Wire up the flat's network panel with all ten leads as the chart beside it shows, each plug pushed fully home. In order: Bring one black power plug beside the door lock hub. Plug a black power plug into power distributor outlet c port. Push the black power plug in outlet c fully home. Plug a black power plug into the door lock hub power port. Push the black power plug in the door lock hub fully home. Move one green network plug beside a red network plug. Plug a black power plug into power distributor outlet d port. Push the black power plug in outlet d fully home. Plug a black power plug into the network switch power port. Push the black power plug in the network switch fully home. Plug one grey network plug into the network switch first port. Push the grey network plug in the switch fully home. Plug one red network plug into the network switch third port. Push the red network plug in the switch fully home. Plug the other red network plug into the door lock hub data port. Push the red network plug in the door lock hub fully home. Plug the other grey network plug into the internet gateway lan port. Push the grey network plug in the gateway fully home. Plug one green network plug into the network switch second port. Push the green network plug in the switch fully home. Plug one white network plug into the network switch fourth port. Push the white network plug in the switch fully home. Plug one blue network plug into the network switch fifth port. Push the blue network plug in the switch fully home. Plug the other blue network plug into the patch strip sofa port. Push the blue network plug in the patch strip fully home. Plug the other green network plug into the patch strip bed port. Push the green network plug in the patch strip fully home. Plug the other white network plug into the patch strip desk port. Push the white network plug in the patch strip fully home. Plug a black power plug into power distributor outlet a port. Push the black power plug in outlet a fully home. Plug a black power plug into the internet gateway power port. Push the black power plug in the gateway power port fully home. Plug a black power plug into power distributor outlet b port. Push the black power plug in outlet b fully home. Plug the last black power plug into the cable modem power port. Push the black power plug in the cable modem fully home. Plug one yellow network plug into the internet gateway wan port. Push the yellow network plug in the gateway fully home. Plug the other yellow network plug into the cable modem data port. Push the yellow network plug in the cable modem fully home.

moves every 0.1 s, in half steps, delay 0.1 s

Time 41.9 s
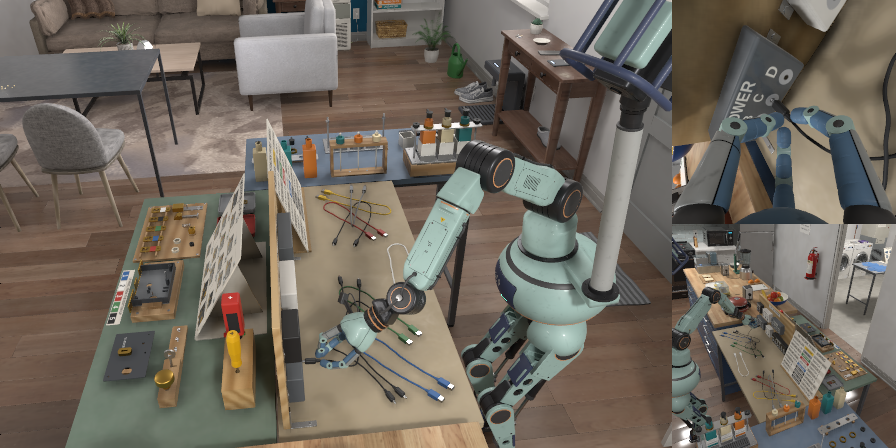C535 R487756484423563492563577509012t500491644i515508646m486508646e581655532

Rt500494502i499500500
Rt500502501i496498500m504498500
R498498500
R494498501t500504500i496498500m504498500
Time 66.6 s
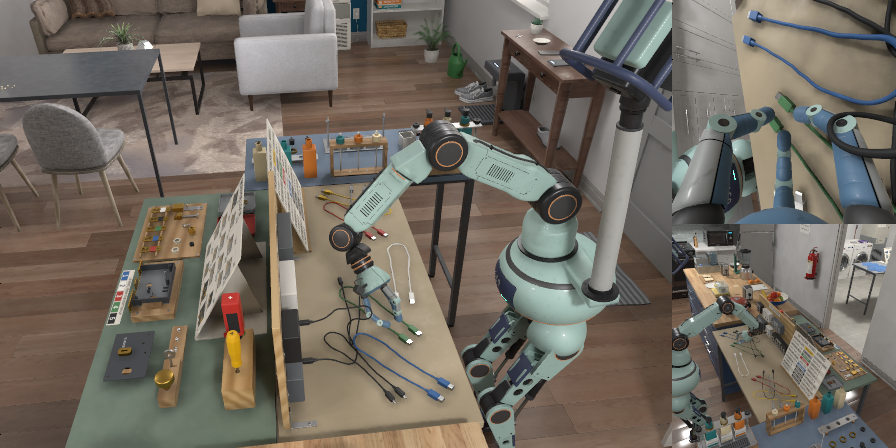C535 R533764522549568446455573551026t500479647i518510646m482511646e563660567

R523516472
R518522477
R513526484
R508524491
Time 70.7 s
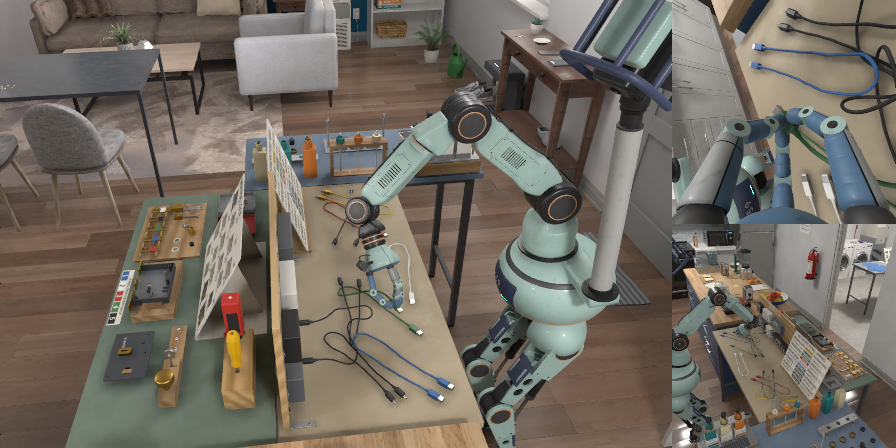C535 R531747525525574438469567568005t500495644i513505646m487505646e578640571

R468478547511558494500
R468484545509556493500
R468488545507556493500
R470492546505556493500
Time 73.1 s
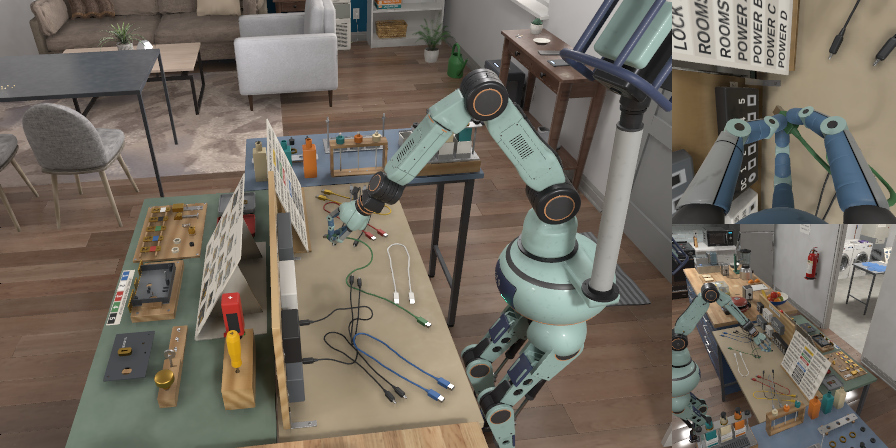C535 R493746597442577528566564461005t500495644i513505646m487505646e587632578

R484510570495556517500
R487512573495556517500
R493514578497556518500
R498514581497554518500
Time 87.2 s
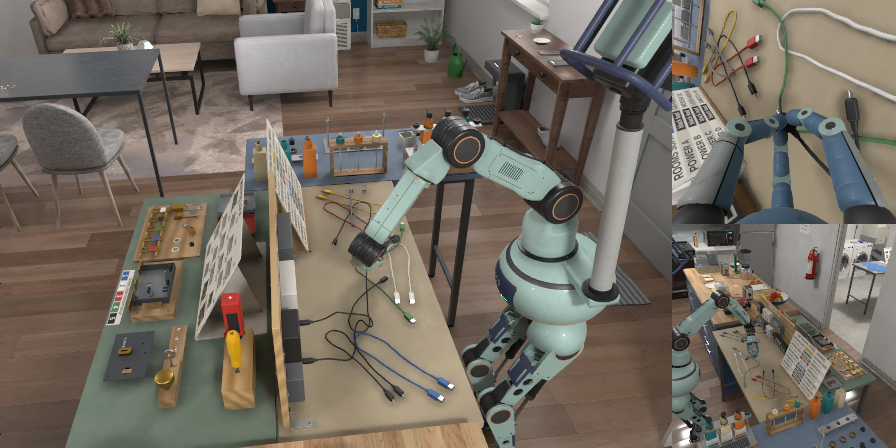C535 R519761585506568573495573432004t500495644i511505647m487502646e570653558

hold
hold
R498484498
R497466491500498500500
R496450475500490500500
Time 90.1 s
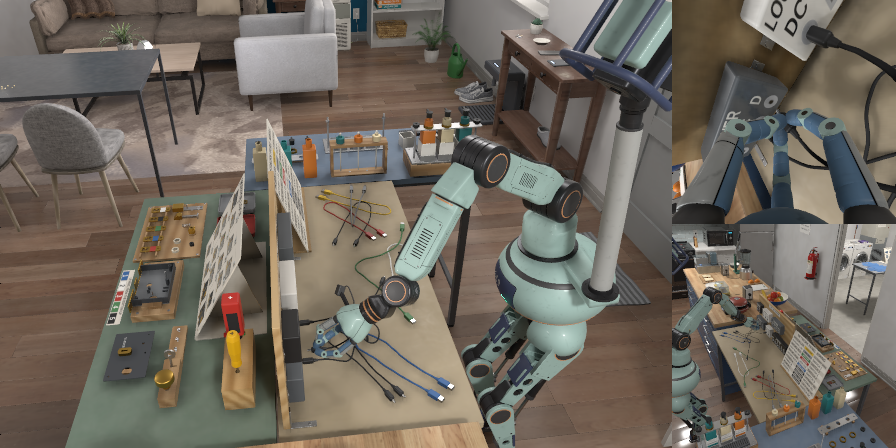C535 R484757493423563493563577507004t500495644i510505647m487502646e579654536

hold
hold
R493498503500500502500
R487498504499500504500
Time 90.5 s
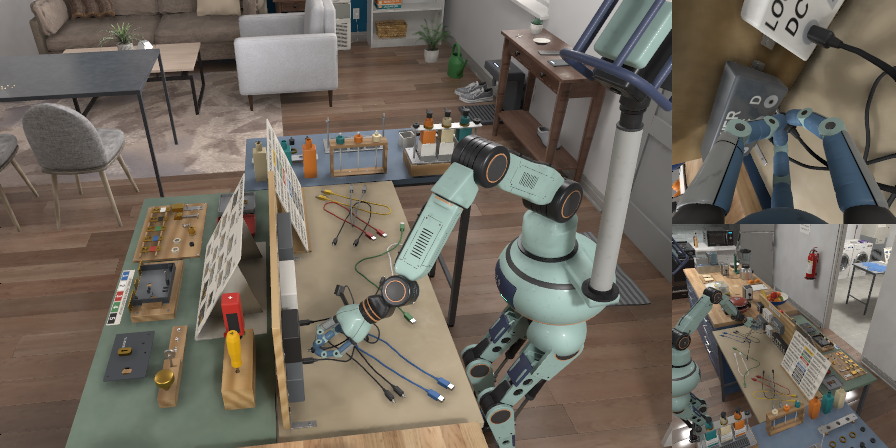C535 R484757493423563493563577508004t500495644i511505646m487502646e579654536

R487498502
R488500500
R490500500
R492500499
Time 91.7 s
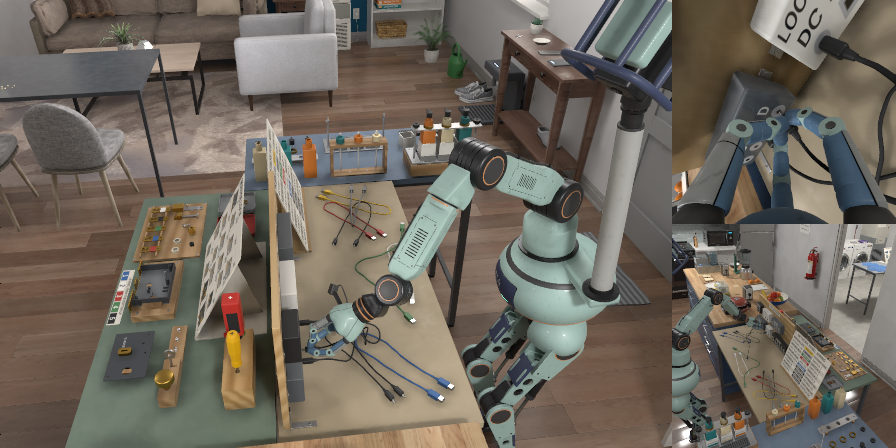C535 R480756494422562492562578507000t500499642i511504646m488501646e577656536

Ri483490489m516497491
Rm516496491
Rt500496505i498498501m504503502
Ri497499501
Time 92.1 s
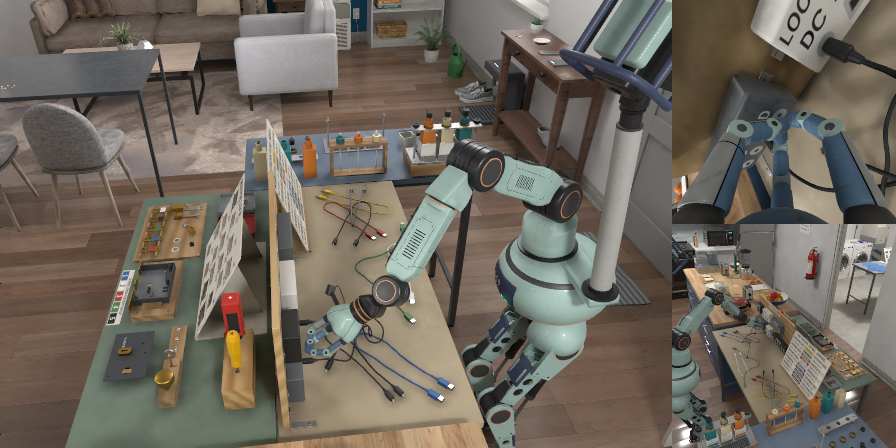C535 R479757494422562492562578507000t500499642i509505646m490500645e577657536

Rt500497504i496498500m506502501
Ri495498498m507502498
Rt500501500i491496496m511500496
R500500498
Rm510500496
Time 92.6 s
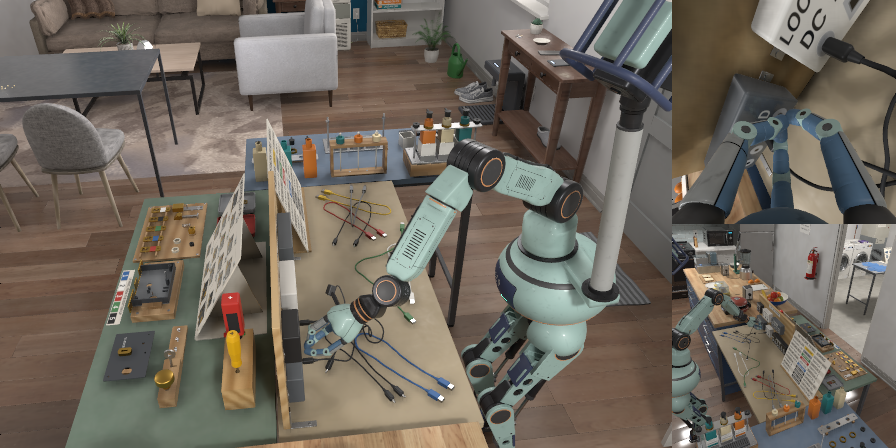C535 R479757493422562492562578507000t500499645i510505648m489501648e577657536

Ri492496496
hold
Rm509500496
R502500500t500499499i493497496m508499496
R508498499t500497500i495498497m506501497
R517498497t500491501i500501498m501504498
R515498496t500486502i505504499m496507499
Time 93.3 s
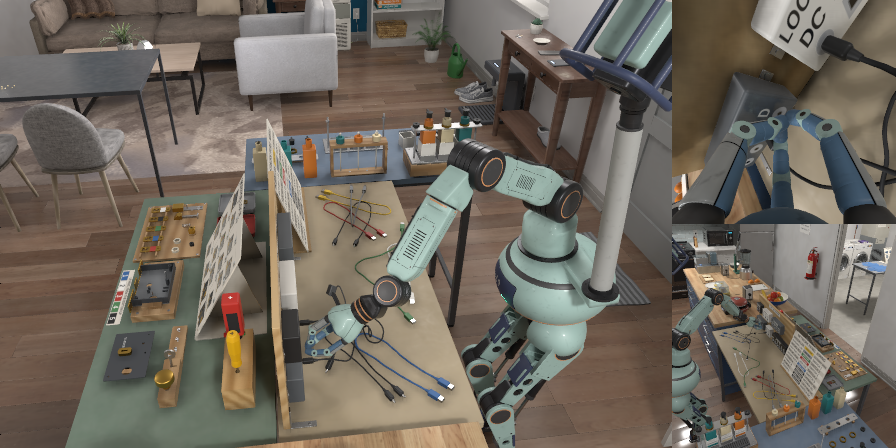C535 R479757493422562492562578507000t500498644i509505648m489501648e577657536

Rt500485502i505504499m495507500
R513500504t500491501m496505500
R533496508
R532496505
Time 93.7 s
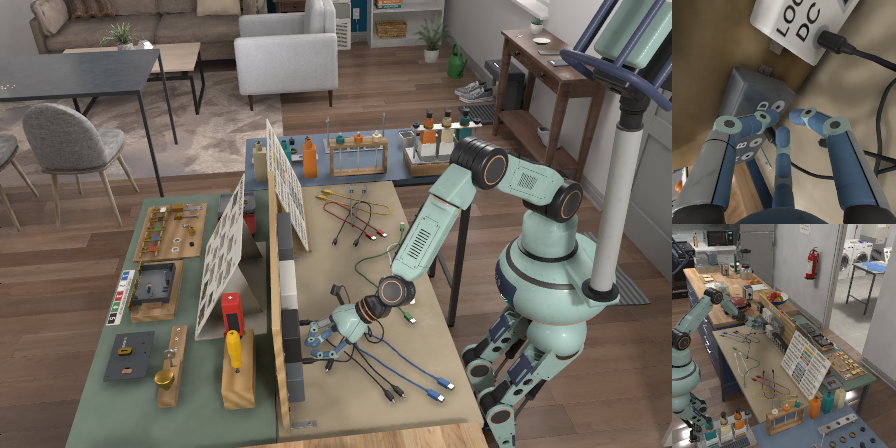C535 R483757493422562492562578507017t500483646i514509647m485508647e579653536

R514498502m500501500
Rt500501500
hold
Rt500499500i501500500m499500500
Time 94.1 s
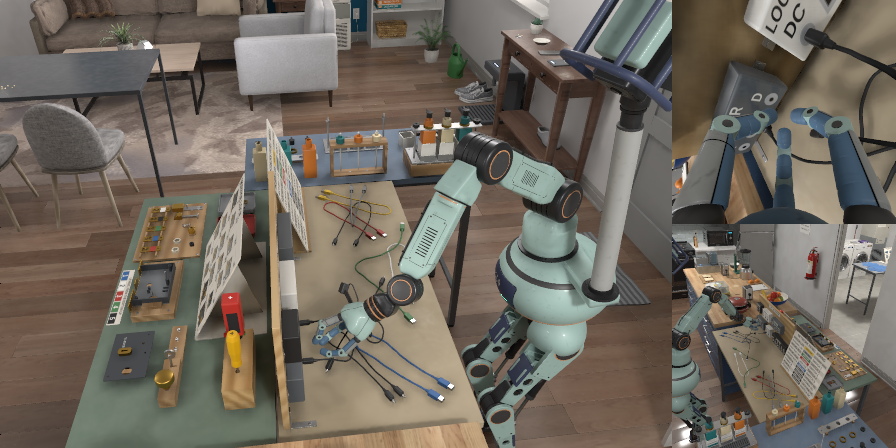C535 R486756494422562492561579507019t500483646i515509647m485509647e580653536

hold
Rt500497500i502501500m498501500
R504496501t500496500i503502500m497502500
R512490502
R524480502m498501500
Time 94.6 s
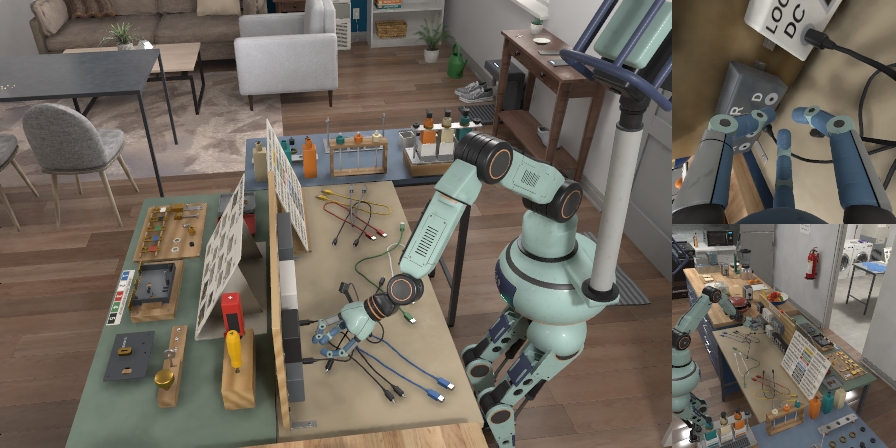C535 R487755494422562492562578507024t500480646i517510647m483510647e580652536

R534474504
R536472504
R534474504
R528478503
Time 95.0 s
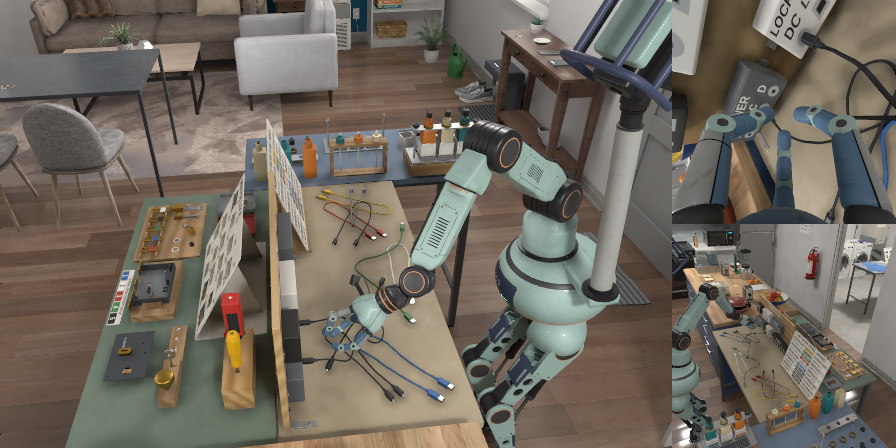C535 R494750495422562492561579507027t500478646i518511647m482511647e585646538

R520484501
R512492502
R504496501
hold
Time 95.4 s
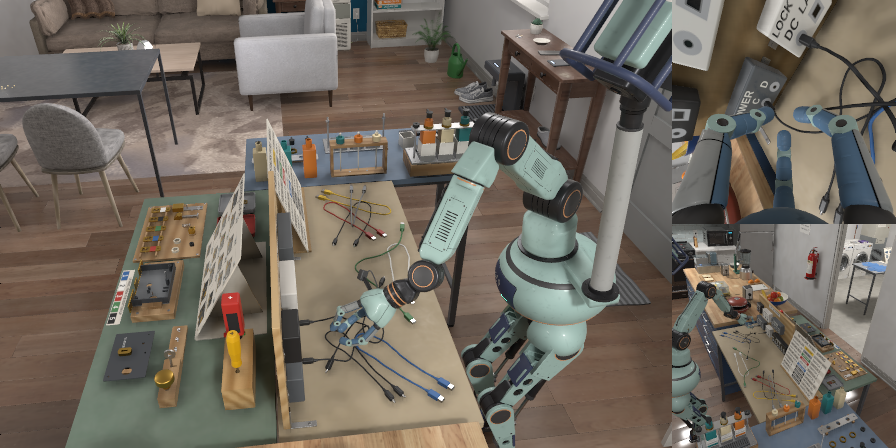C535 R498747495422562492561579507027t500478646i518511647m482511647e588642539

hold
R500504500509492497500
R500508500517484497500
R500510502521480497500
R500510502525476496500
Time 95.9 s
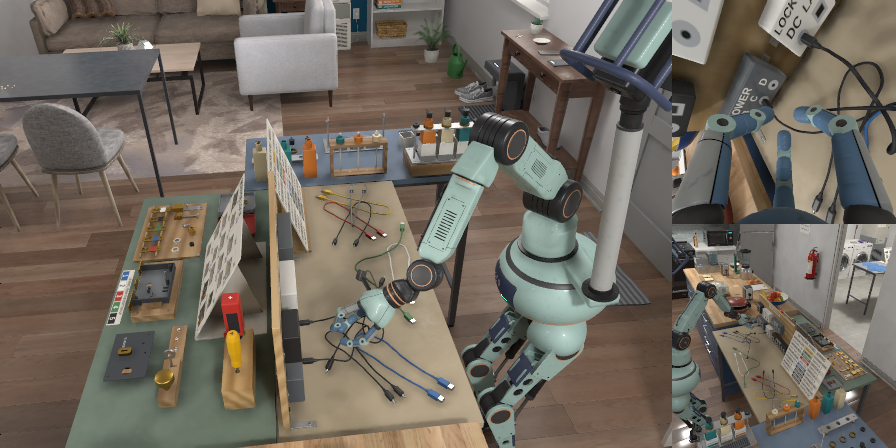C535 R498748495423564492562576519027t500478646i518511647m482511647e588642539

R500510500527474497500
R502512498527476497500
R502512498525474494500
R500512498525474494500
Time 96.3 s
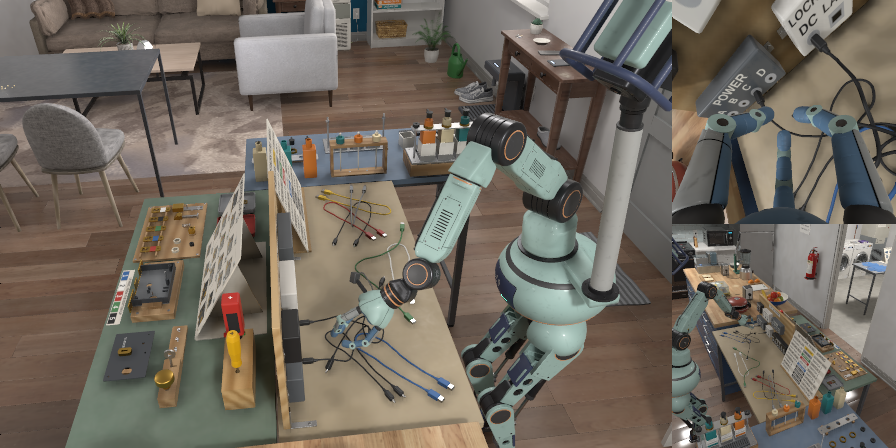C535 R499750495427567491558569542027t500478646i518511647m482511647e587643540

R500512500527476497500
R500512498527476497500
R503512496527474495500
R502512498525474494500
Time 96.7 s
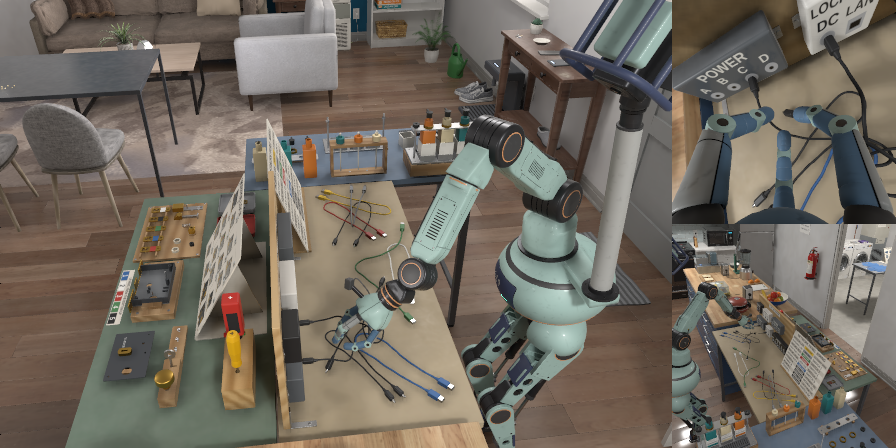C535 R499753495431572491549555568027t500478646i518511647m482511647e586644539

R501512496525474496500
R501510496527476497500
R501510496527476497500
R501510494527474497500
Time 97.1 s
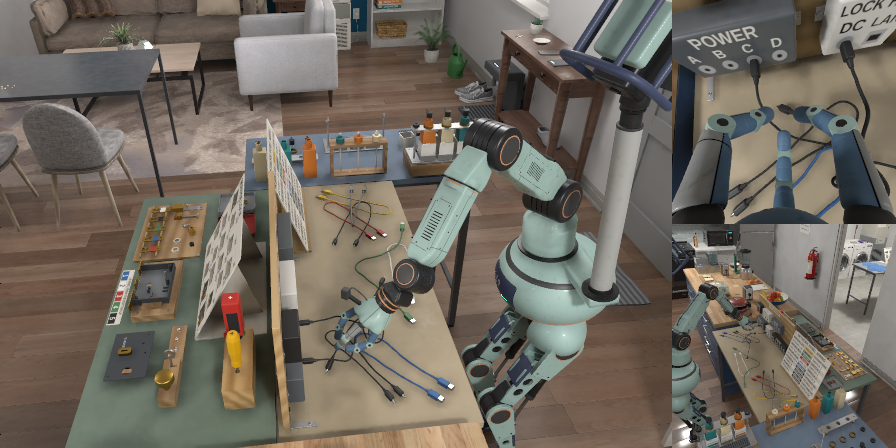C535 R499756494435576493538540584027t500478646i518511647m482511647e585645538

R503512494527474495500
R503512494525474494500
R501510494525476496500
R501510494525476496500
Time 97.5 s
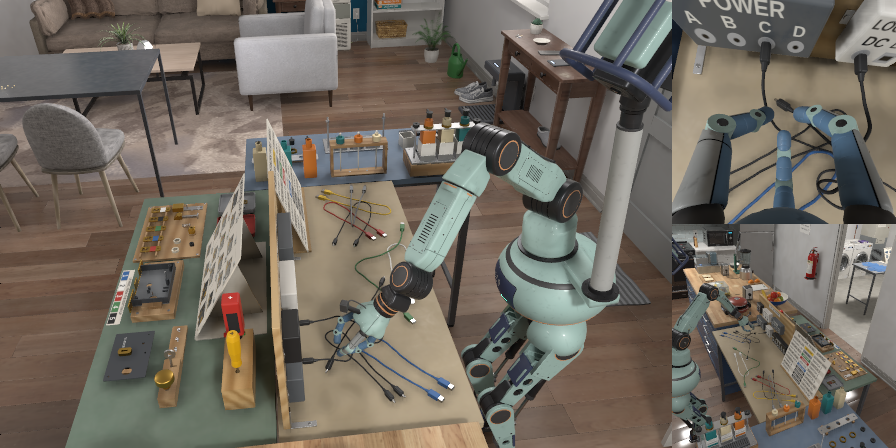C535 R500758493439579496521520596027t500478646i518511647m482511647e584648537

R501510494523478496500
R501508496519482497500
R500502498513490498500
R500500500504496499500
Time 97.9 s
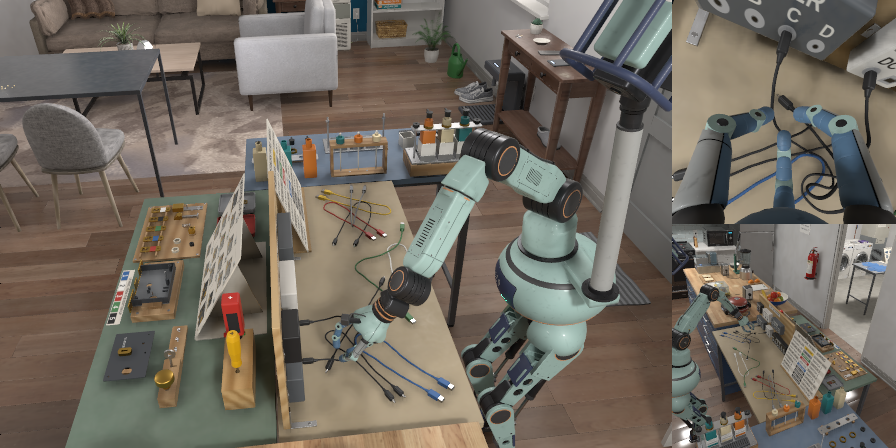C535 R500760492442581500505503600027t500478646i518511647m482511647e583650535

R500500500
hold
R502500502500500502500i499499499m501499499
R506502513501496506500t500501500i499500500m501500500
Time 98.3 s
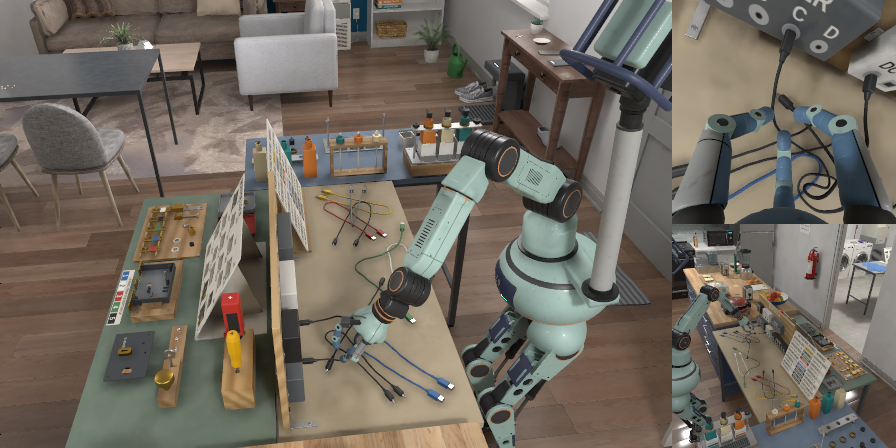C535 R500760492442582501503501600027t500478646i518511647m482511647e583650534

R508504522502492511500
R500508522502492513500
R493514517502492513500
R486520508504492511500
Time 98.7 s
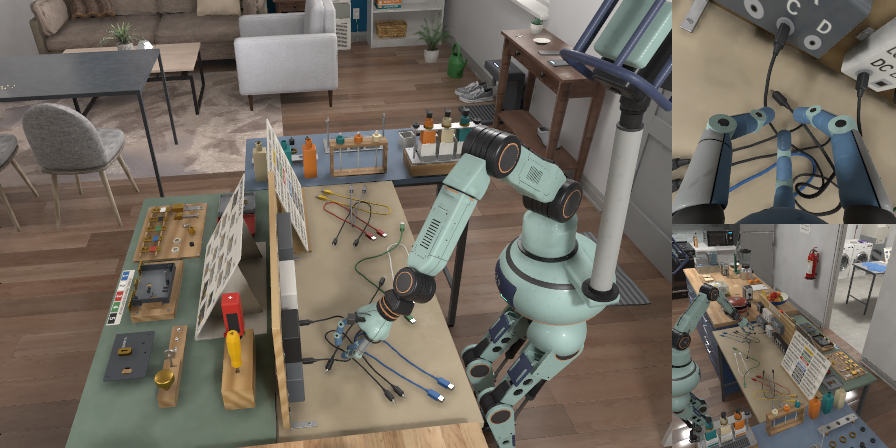C535 R501761496437577499499500600025t500479646i517511647m482511647e584649536

R484522499504492511500
R485520495501492508500
R485520491499496506500
R484518487
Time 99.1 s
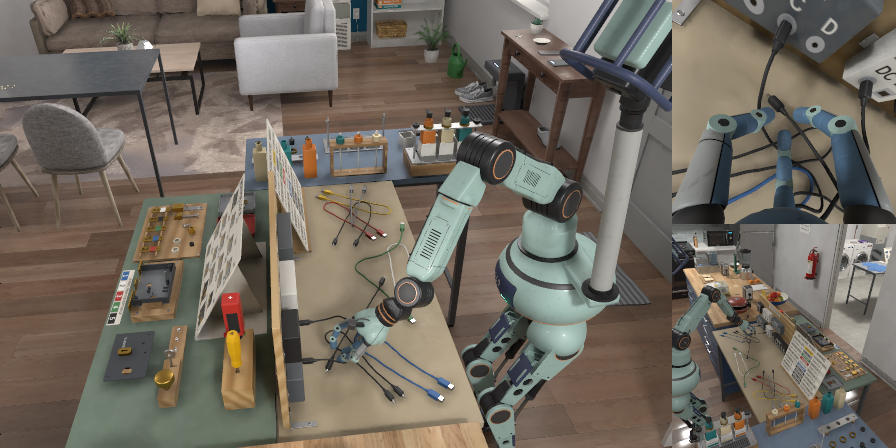C535 R498765496431573496492498600025t500479646i517511647m482511647e581652535

R486520485
R486516487
R488514490
R489510492
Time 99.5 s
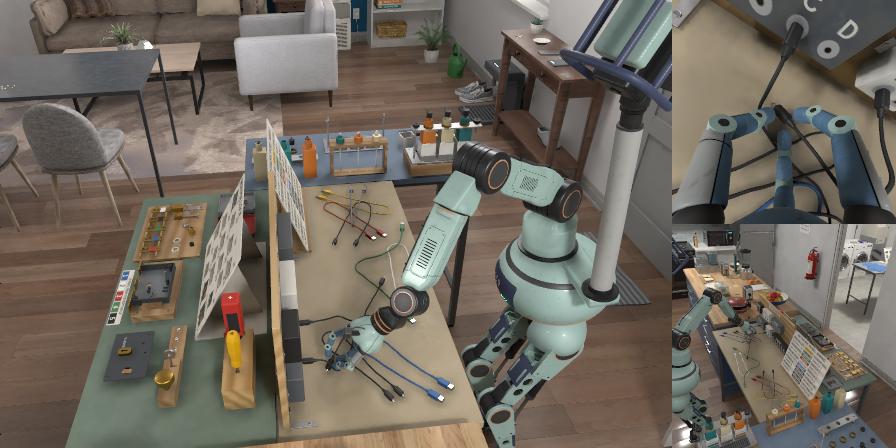C535 R494769493430572496492498600025t500480646i517511647m483511647e579657533

R491512494m499499500
hold
Rt500500501m496499501
Rt500504500i496497500m501497501
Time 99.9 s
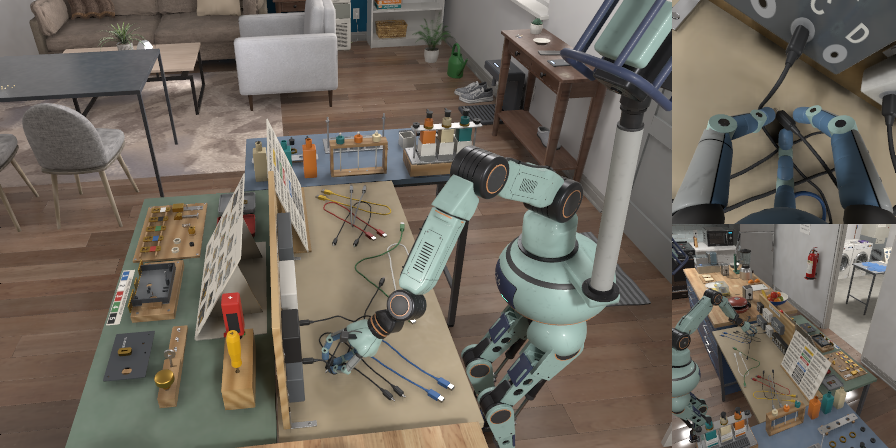C535 R493771492430572496492498600023t500480646i517511647m486511645e578659532

Rt500505500
Rt500505500i495497500m501497501
Rt500505500i499499499m497499501
Rt500505500
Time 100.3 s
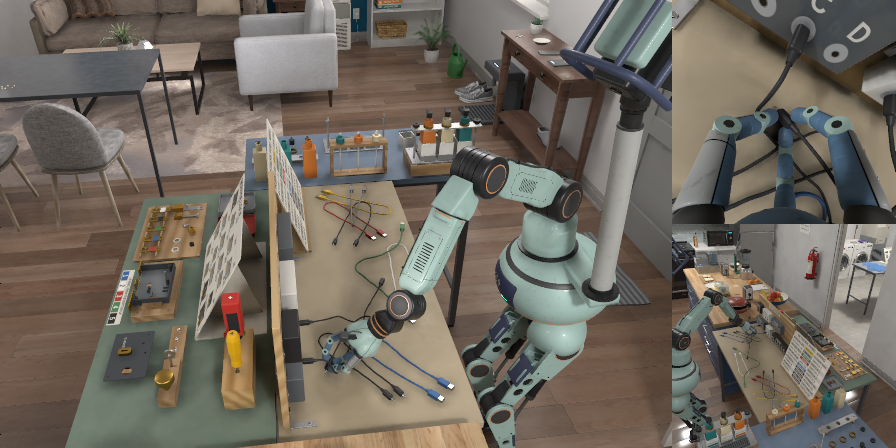C535 R493771492430572496492498600016t500484647i515509647m488509646e578659532

Rt500505500
Rt500505500
Rt500505500i499500500
Rt500502498i496498498m501497499
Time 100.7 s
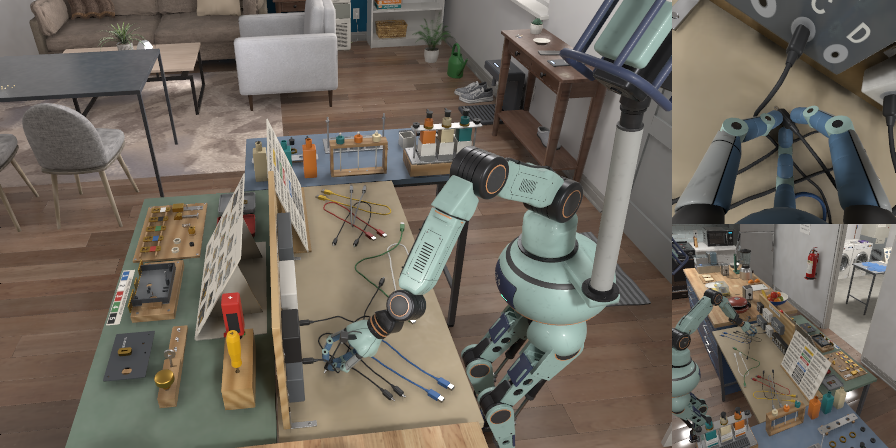C535 R493771492430572496492498600013t500490647i516508647m488509646e578659532

Rt500507496i489494495m508493496
Rt500512493i482490490m515489491
Rt500512493i481490489m516489490
Rt500511494i482491490
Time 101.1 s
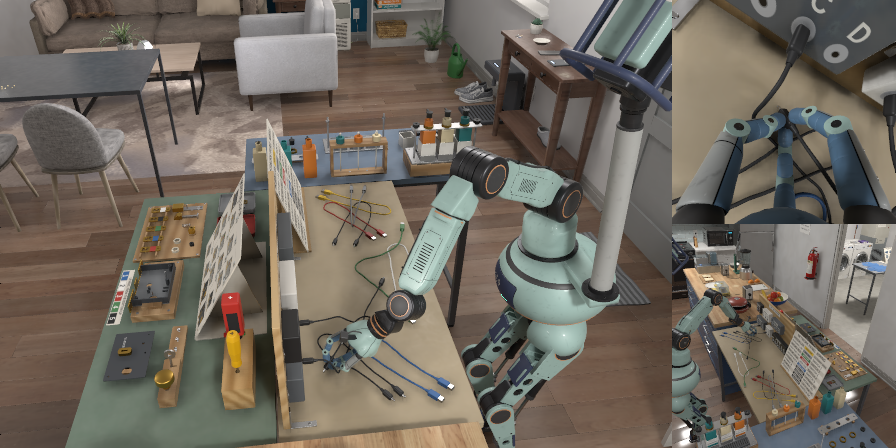C535 R493771492430572496492498600007t500494645i514506646m490508645e578659532

hold
hold
R500500500502500500500
R502496500
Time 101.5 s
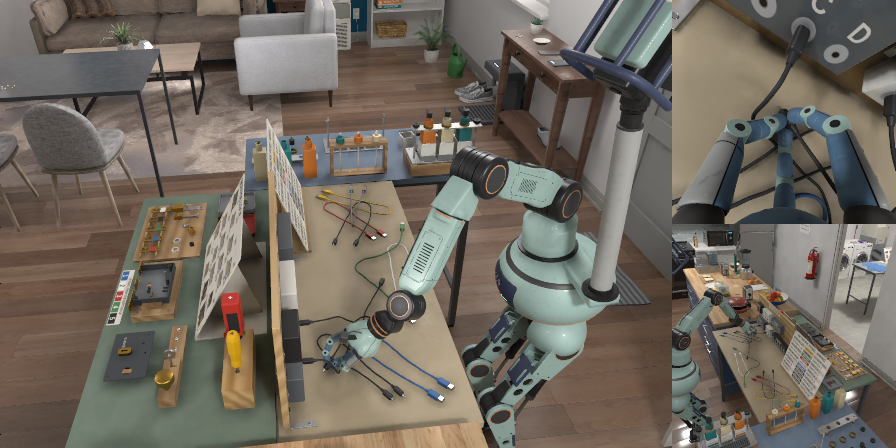C535 R493771492430572496492498600006t500495645i514505646m490507645e578659532

R504492501
R504486501
R508478501
R510472502
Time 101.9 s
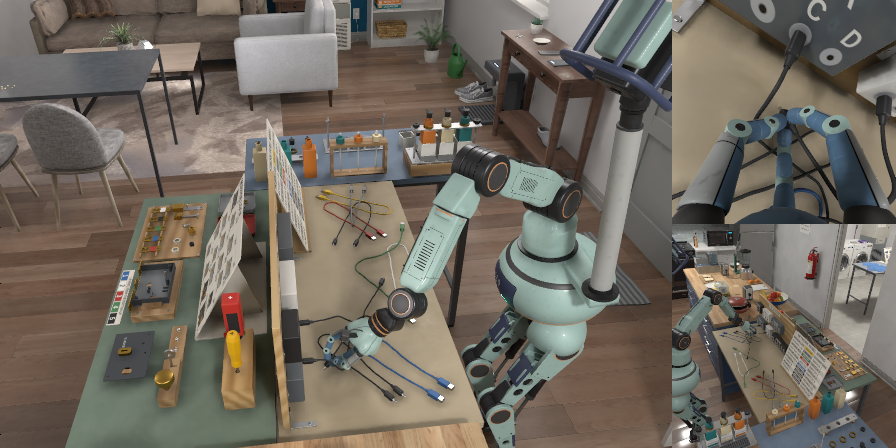C535 R493769492430571497492497600005t500495644i513505645m490507645e579658532

R506468503
R501472506498502498500
R497474506485514491500
R497478506470528487500
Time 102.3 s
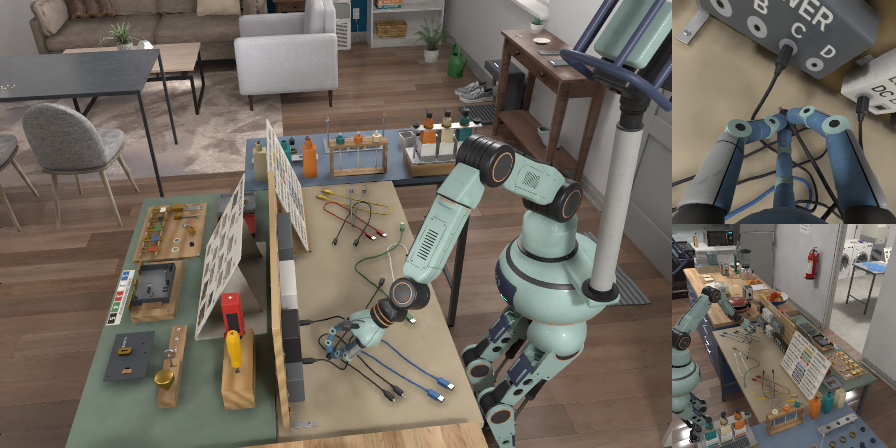C535 R494762493432573496497502600005t500495644i513505645m490506645e581652535

R497482506462536485500
R497484506460538485500
R497486504457538489500
R498488502457538491500
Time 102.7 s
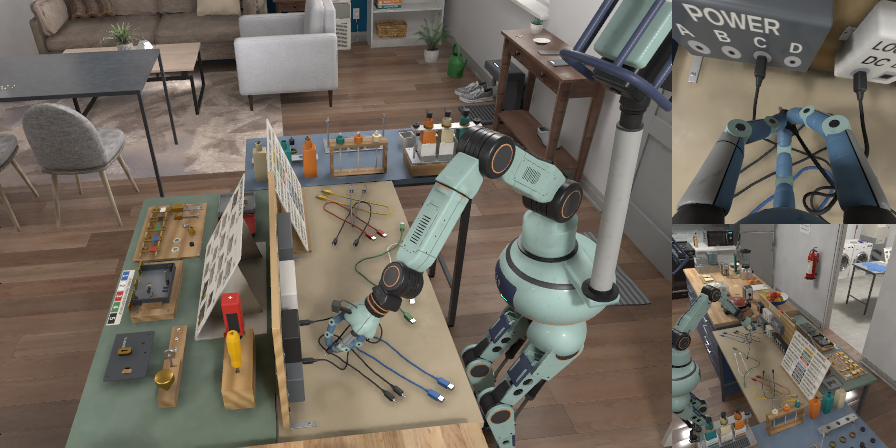C535 R494758494438578491526531591005t500495644i513504645m490506645e582649539

R498490502461536493500
R498490502462534498500
R498492502466530498500
R498494500470526499500
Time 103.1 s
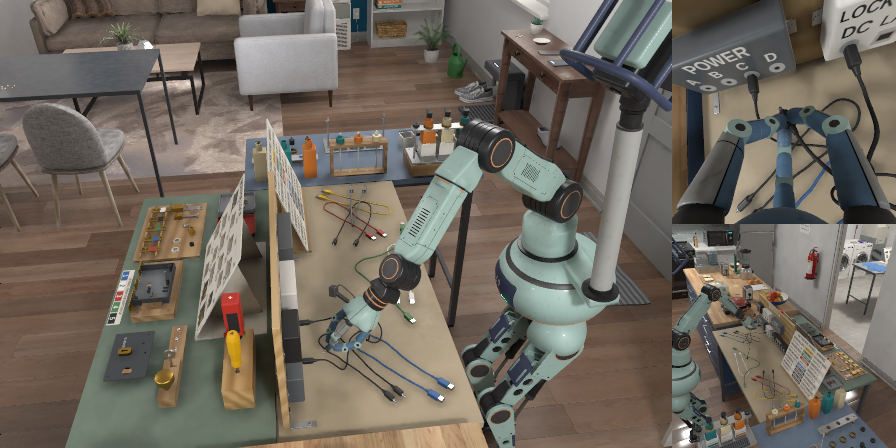C535 R493756494437576485548553569005t500495644i513504645m490506645e582647541

R496496499473524502500
R496496499475522504500
R496496501475522504500
R494496501473524503500
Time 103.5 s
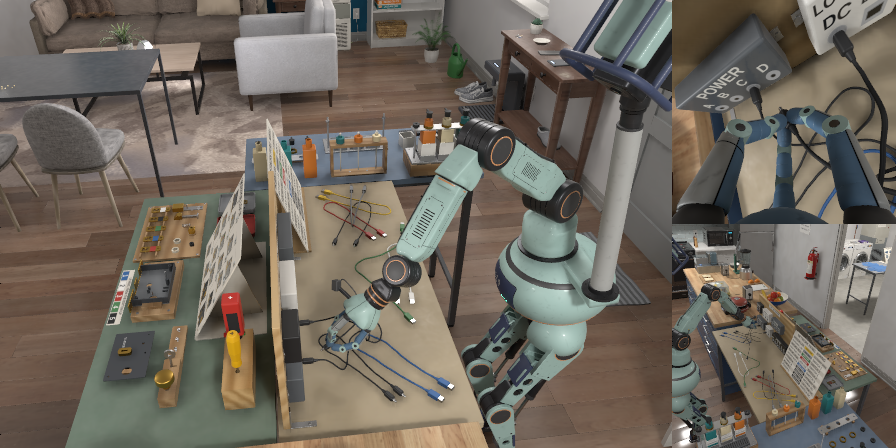C535 R492755494433572482556565551005t500495644i513504645m490506645e582647541

R492498499471526505500
R492500499470528507500
R490504498468530511500
R488506498465532512500
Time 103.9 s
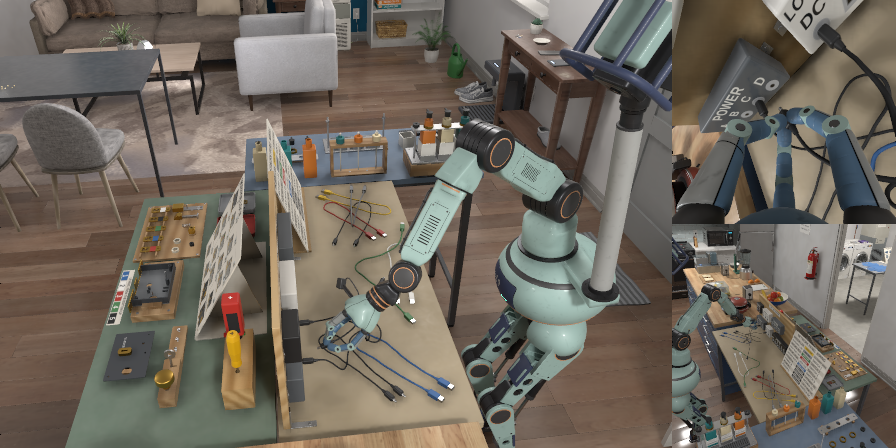C535 R490755494425563481560577519005t500495644i513504645m490506645e581648540

R484508497472526511500
R480510497483516507500
R482510497491508503500
R486508500
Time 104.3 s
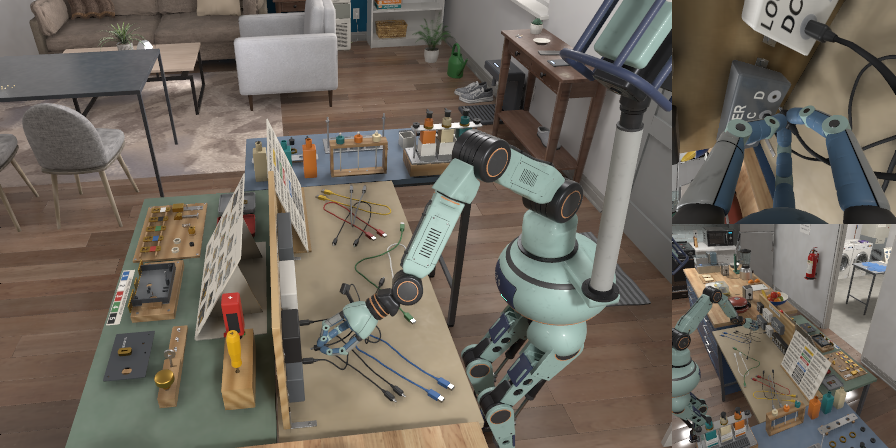C535 R487756493419557483557582499005t500495644i513504645m490506645e579652538

R492504501
hold
hold
R498500500499502506500
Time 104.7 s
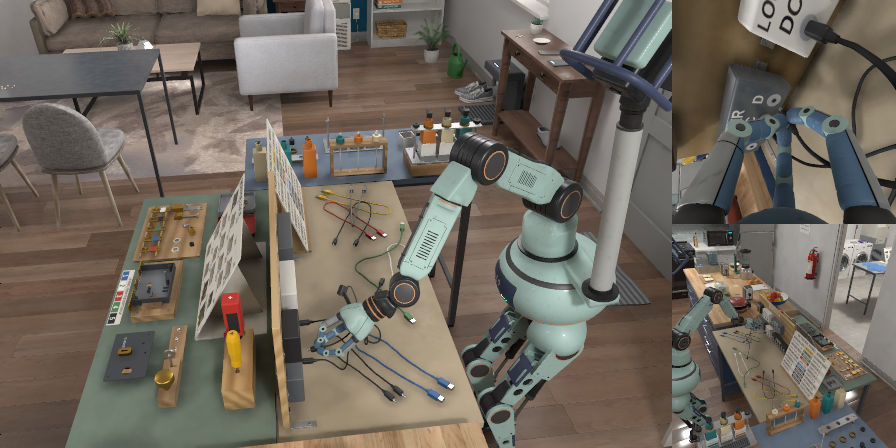C535 R485757494419556483557582499005t500495644i513504645m490506645e578654538

R496500499498504512500
R496502497500506514500
R496500497500506514500
R494500499
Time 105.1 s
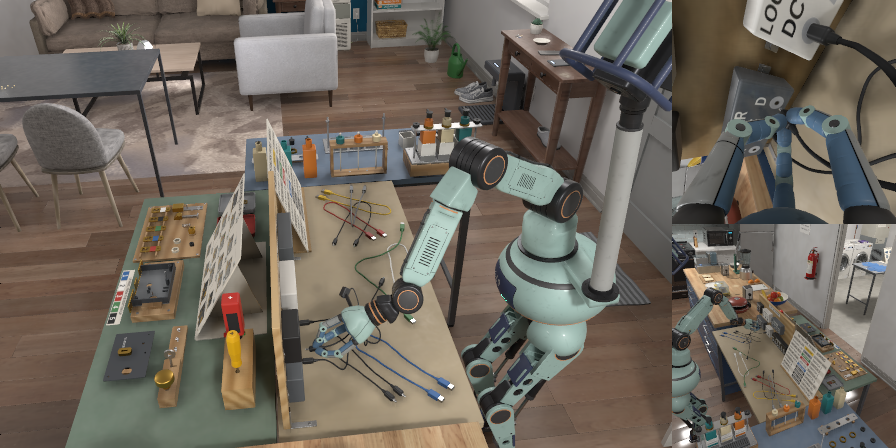C535 R484757493413548486549587496005t500495644i513504645m490506645e578656535

R490500500
R490500500
R492500499
R494500499
